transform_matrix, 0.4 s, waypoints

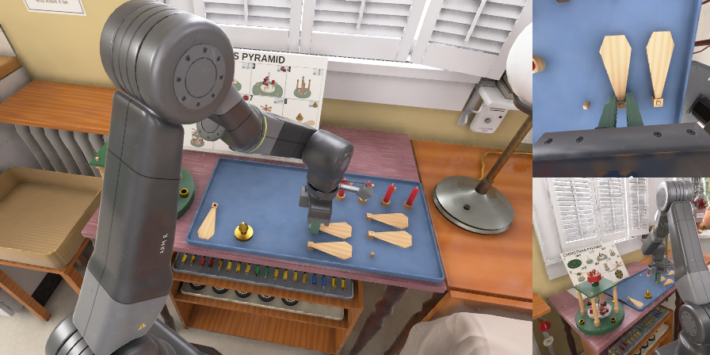R 519 -134 22, 0 1 -100, -91 -41 0, 13. Base. Camera 61 -282 643, 60 38 -70, 54 -84 1
matrix: 0.407 -0.913 0.002 0.519 -0.913 -0.407 0.008 -0.134 -0.006 -0.005 -1.000 0.022; gripper: 0.013
base: 0.000 0.000 0.000

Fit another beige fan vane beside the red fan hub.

matrix: 0.399 -0.917 0.002 0.519 -0.917 -0.399 -0.002 -0.134 0.002 -0.001 -1.000 0.029; gripper: 0.008
